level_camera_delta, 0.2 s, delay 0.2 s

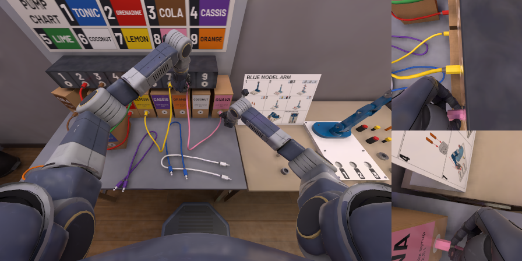R 154 591 516, -55 59 59, 71 70 -4, 0, tips 13 36 123, 16 55 126, 7 44 65, -10 41 57, -22 40 52. L -43 408 566, 48 69 55, 69 -68 24, 1, tips 6 -37 122, 15 -61 126, 6 -45 63, -10 -43 56, -22 -42 51. Base. Head 0 55. Camera 1448, 0 82 58, 100 0 0

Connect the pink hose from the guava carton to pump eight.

R500500505504498501514t502486500i499516499m500499506r500499506l500499506 L500500503504503500503t500502500i500498500m500500500r500500500l500500500 B500500500 E500500
